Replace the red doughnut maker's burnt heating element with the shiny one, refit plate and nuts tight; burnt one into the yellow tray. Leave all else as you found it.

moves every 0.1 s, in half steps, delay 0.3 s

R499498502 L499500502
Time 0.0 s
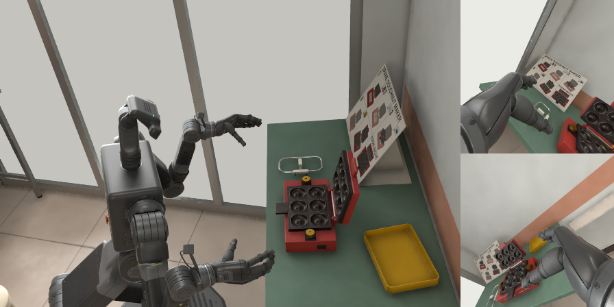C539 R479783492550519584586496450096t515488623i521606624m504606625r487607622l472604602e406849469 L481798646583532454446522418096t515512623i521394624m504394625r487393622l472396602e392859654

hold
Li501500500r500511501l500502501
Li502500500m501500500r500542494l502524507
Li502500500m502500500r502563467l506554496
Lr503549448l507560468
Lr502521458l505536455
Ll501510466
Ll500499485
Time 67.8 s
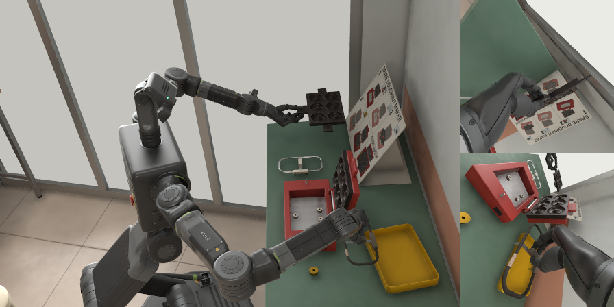C539 R563807513546589500499500600009t515535625i524559625m506558626r490543556l478541551e473763457 L531814697597476496476403501004t516459624i524441625m507440625r490457556l478458550e408773710

R594548534500512498500e576512579
R577540531500510498500
R559528525498508498500
R535516516498506498500
hold
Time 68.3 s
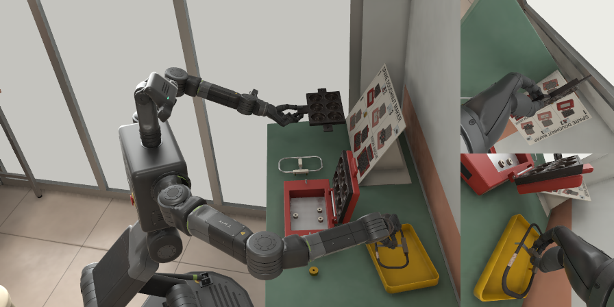C539 R586819519546589496508500600009t515535625i524559625m506558626r490543556l478541551e491766474 L531814697597476496476403501004t516459624i524441625m507440625r490457556l478458550e407773710

hold
hold
hold
hold
hold
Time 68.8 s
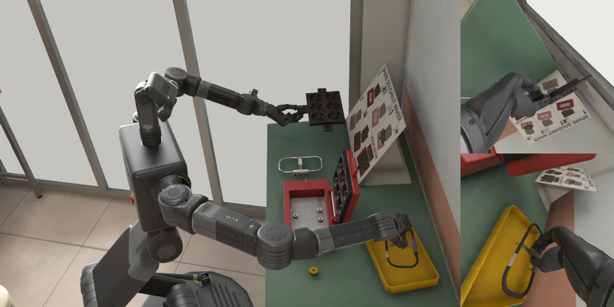C539 R591822521546588494511501599009t515535625i524559625m506558626r490543556l478541551e495767479 L531813697597476496476403501004t516459624i524441625m507440625r490457556l478458550e407773710

R498496502
hold
R498496502
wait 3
R496512498
R496528498502500500500
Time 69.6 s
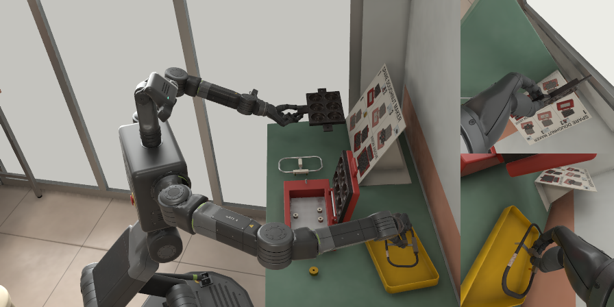C539 R591822521546588494511501599009t515535625i524559625m506558626r490543556l478541551e495767480 L531814697597476496476403501004t516459624i524441625m507440625r490457556l478458550e407774710

R496542498
R496542498
R496536498
R496526498
R498516500
R498512500t502517494i499492497m499491496
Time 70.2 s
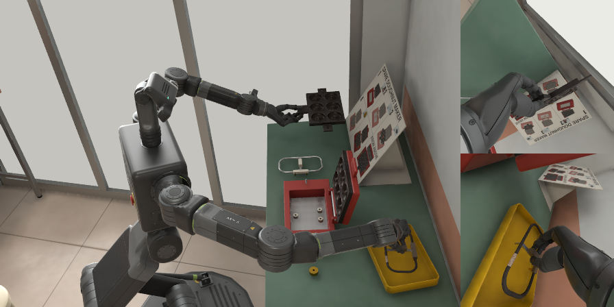C539 R590829521546589495511500599009t515535625i524559625m506558626r490543556l478541551e495771480 L531814697597476496476403501004t516459624i524441625m507440625r490457556l478458550e407774710

R498508500t501506498i500497499m500497499
Rt500499500i500501500m500501500
Rt500499500m500501500
Rt500499500i499502500m500502500
Rt500498500i500502500m500502500
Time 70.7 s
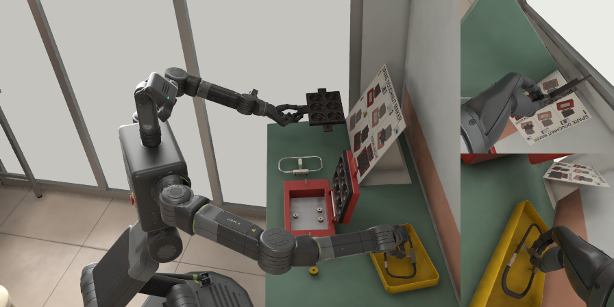C539 R590835521546589495511500599010t515534625i524559625m506559626r490543556l478541551e495774481 L531814697597476496476403501004t516459624i524441625m507440625r490457556l478458550e407773710

Rt500495500i500505500m500506500r500499501l500499501
Rt500491499i500509500m500509499r500500503l501498503
Rt500493499i500507500m500507499r500499504l501499505
Rt500496500r500497504
Rt500499500r500498505l500500502
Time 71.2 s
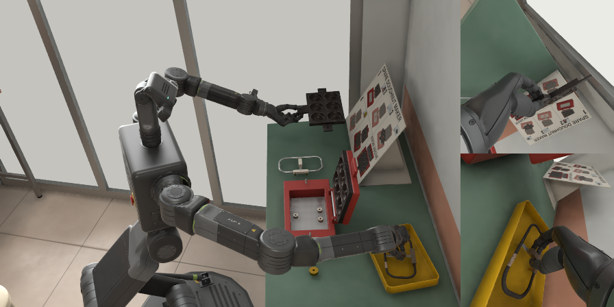C539 R590835521546588495511500599020t515529625i524564625m506564626r490542557l478541552e495774481 L531814697597476496476403501004t516459624i524441625m507440625r490457556l478458550e407774710

Rr500500504l500500502
Rr500501503
Rr500500502l500500502
hold
Rr500499501
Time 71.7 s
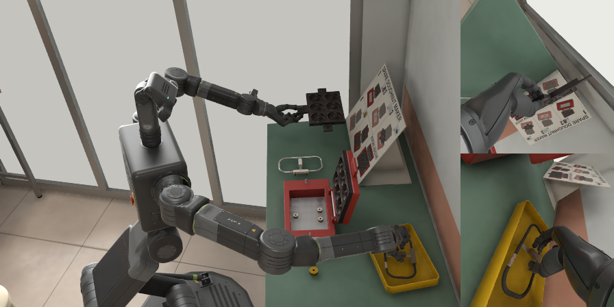C539 R590835521546588495511500599031t515524624i524570625m506570625r490541564l478540557e495774481 L531814697597476496476403501004t516459624i524441625m507440625r490457556l478458550e407774710

Rr500500501l501500501
R494488500
R490470500e496480490
R486450499e489468482
R482438499
R478430499504500500500
R472422499508502500500
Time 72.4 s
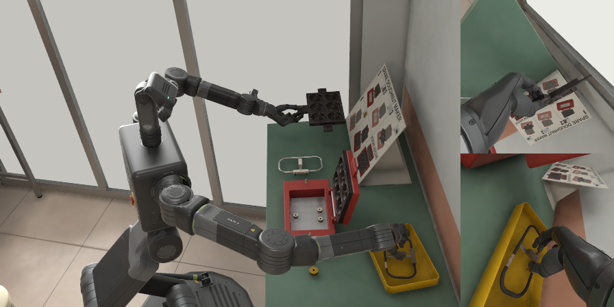C539 R589830521546588495511500599031t515524624i524570625m506570625r490540566l479540559e494771479 L531814697597476496476403501004t516459624i524441625m507440625r490457556l478458550e407774710

R462406498512504501500
R450388498516506503500
R440376503520508503500e452464450
R434370511524510503500e450468452
R429374523524514505500e450474456
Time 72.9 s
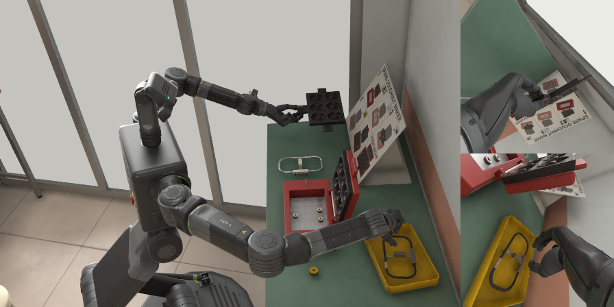C539 R583813521546589499513495599031t515524624i524570625m506570625r490540566l479540559e489765472 L531814697597476496476403501004t516459624i524441625m507440625r490457556l478458550e407774710

R425382535524518507500e454482466
R422396551522522507500
R423414565520526509500
R423434579518530509500
R426452593516534509500
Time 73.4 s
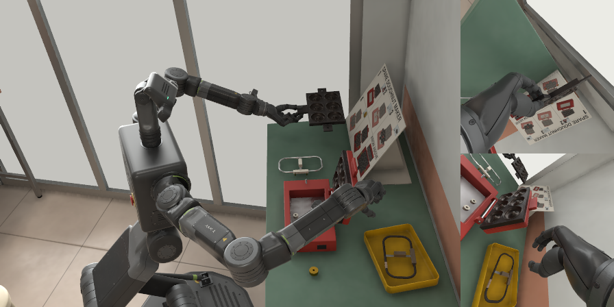C539 R567784526544589511524477594031t515524624i524570625m506570625r490540566l479540559e477758461 L531813697597476495476403501004t516459624i524441625m507440625r490457556l478458550e407774710

R429476605515536511500
R433494617513538513500e536460536
R441512623511540514500e552450556
R445526627509542514500e568444581
R452538628507542514500e579448603
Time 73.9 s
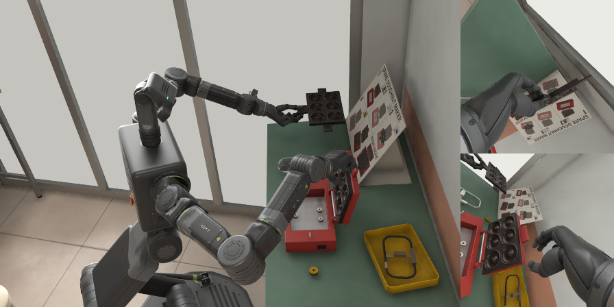C539 R548772551539591511553468578031t515524624i524570625m506570625r490540566l479540559e476752461 L531814697597476496476403501004t516459624i524441625m507440625r490457556l478458550e408774710

R456548628507540514500e582452629
R460552628505540516500
R463560626505540516500
R469564621505538516500e559492664
R471570621505538516500e544500670
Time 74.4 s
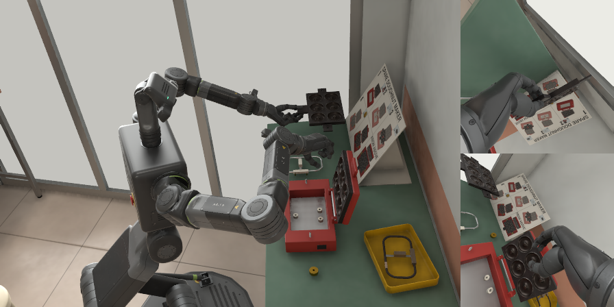C539 R537781579532595504577471557031t515524624i524570625m506570625r490540566l479540559e491742480 L531814697597476496476403501004t516459624i524441625m507440625r490457556l478458550e408774710

R475570617503536516500
R475574617503536518500
R477576615505536518500
R479578613505534518500e492554646
R483576609505532516500e480558637
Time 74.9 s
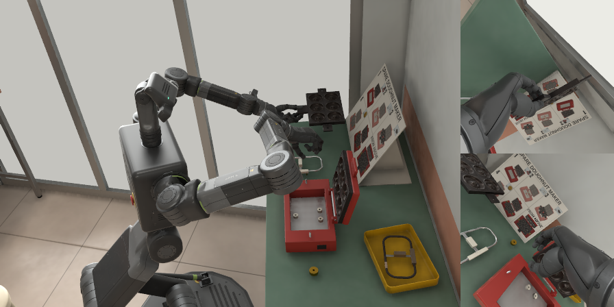C539 R530798609519598498594482529031t515524624i524570625m506570625r490540566l479540559e504740519 L531814698597476496476403501004t516459624i524441625m507440625r490457556l478458550e407774711

R484570601505530514500e472568627
R488560583507526512500e474584595
R491544558504518510500e477576567
R495526532504510506500e486556539
R499510514502504502500e491534520
